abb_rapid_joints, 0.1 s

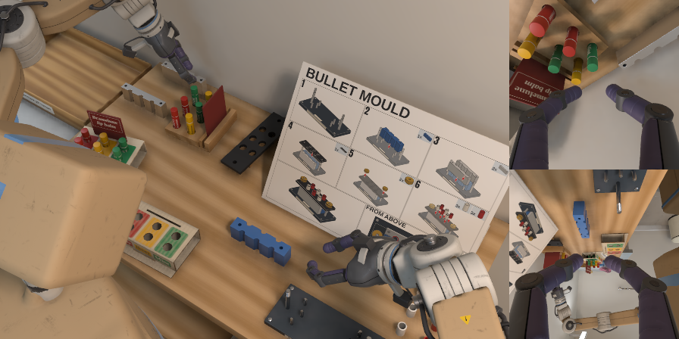R joints 124 51 -119 110 -32 40 -13, 380 -141 175, -6 74 -67, -100 -7 0, 24, tips 0 -21 146, 0 20 147. L joints 114 42 -112 57 -68 23 -10, 568 401 122, 36 -21 -91, 51 86 0, 28, tips 0 22 146, 0 -22 146. Torso joints 468. Base. Camera -34 -427 1009, 44 46 -77, 70 -71 -3
T_ROB_R: MoveAbsJ [124.4,50.7,-118.5,109.8,-31.9,40.4,-13.3], vmax, fine, tool0;
T_ROB_R: g_MoveTo 24.2;
T_ROB_R: Set_thumb [0.0,-20.9,146.0];
T_ROB_R: Set_index [0.0,19.9,146.7];
T_ROB_L: MoveAbsJ [113.8,41.7,-112.0,57.0,-68.1,23.4,-10.1], vmax, fine, tool0;
T_ROB_L: g_MoveTo 27.5;
T_ROB_L: Set_thumb [0.0,22.1,146.5];
T_ROB_L: Set_index [0.0,-22.1,146.5];
Set_torso [467.9];
Set_base [0.0,0.0,0.0];

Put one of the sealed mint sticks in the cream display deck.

T_ROB_R: MoveAbsJ [124.4,50.7,-118.5,109.7,-31.9,40.5,-13.3], vmax, fine, tool0;
T_ROB_R: Set_thumb [0.0,-20.7,146.5];
T_ROB_R: Set_index [0.0,20.2,146.8];
T_ROB_L: MoveAbsJ [113.3,41.8,-111.8,57.1,-67.6,23.1,-10.0], vmax, fine, tool0;
T_ROB_L: Set_thumb [0.0,22.1,146.4];
T_ROB_L: Set_index [0.0,-21.9,146.7];
Set_base [0.2,0.2,0.0];
